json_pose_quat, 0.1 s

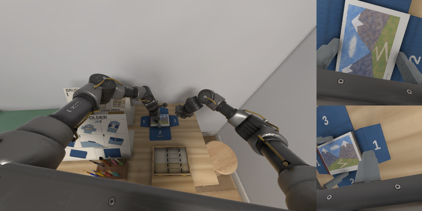R 589 -70 861, 23 31 -92, 4 -95 -31, 0. L 576 63 801, 5 -29 -96, -99 -17 0, 104. Base. Camera 127 11 1503, 64 9 -76, 14 -99 0
{"right": {"position": [0.589, -0.070, 0.861], "rotation": [0.160, -0.980, -0.001, -0.117], "gripper": 0.000}, "left": {"position": [0.576, 0.063, 0.801], "rotation": [0.095, 0.757, -0.637, 0.111], "gripper": 0.104}, "base": [0.000, 0.000, 0.000]}

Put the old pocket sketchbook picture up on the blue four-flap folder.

{"right": {"position": [0.588, -0.070, 0.862]}, "left": {"position": [0.576, 0.063, 0.798], "rotation": [0.092, 0.757, -0.637, 0.113], "gripper": 0.110}}
